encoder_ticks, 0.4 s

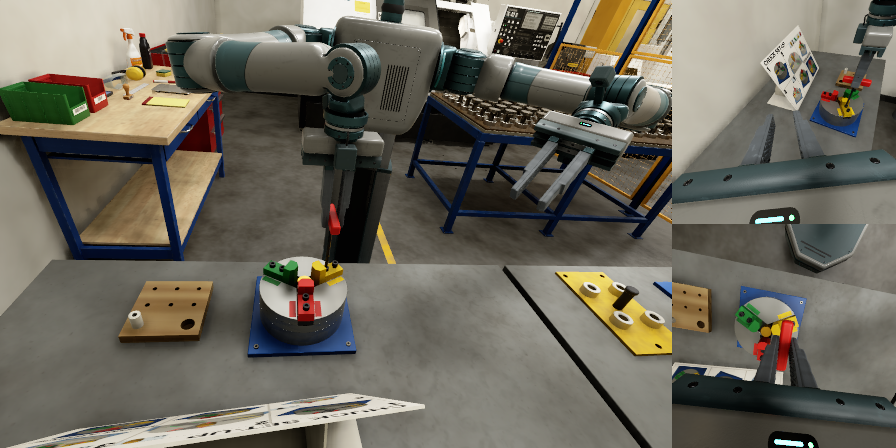R joints 88 22 -81 91 -92 98 -125, 637 -67 234, 1 0 -100, -25 97 0, 17. L joints 88 69 -80 119 -96 40 10, 658 247 352, 61 -57 -54, -68 -73 0, 32. Torso joints 818. Base. Camera 1147 -49 567, -83 -2 -56, -10 99 12
3055,2297,1125,3084,1004,3161,622,17,3046,2833,1137,3399,955,2508,2163,32,818,0,0,2048

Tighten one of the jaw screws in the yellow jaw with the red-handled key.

3057,2296,1122,3080,1009,3161,290,0,3046,2833,1137,3399,955,2508,2164,32,818,0,0,2048
